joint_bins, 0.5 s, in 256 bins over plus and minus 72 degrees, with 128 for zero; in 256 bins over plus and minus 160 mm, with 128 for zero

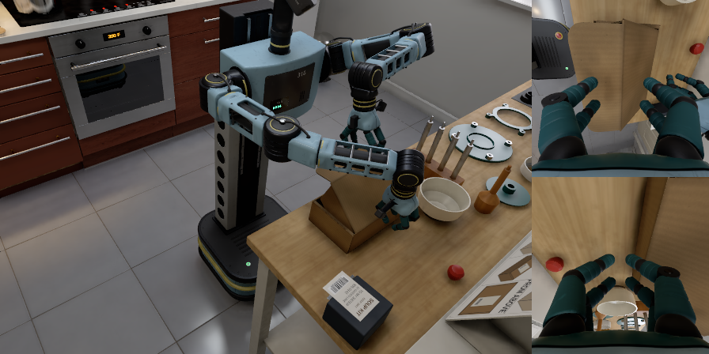R joints 92 2 -87 40 -78 85 35, 601 2 128, -2 26 -97, -100 -5 1, 13, tips 19 -15 131, 19 15 131, -19 15 131, -19 -15 131. L joints 121 26 -98 111 -76 86 86, 418 36 222, 25 2 -97, 97 4 25, 59, tips 19 38 131, 19 -38 131, -19 -38 131, -19 37 131. Torso joints 603. Base. Camera 922 -755 906, -56 48 -67, 60 80 8

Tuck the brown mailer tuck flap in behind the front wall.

128 128 128 127 128 128 128 31 128 128 128 128 128 128 128 128 128 128 128 128 128 128 128 128 128 128 128 136 128 128 128 128 128 128 128 128 128 128 128 128 128 128 128 128
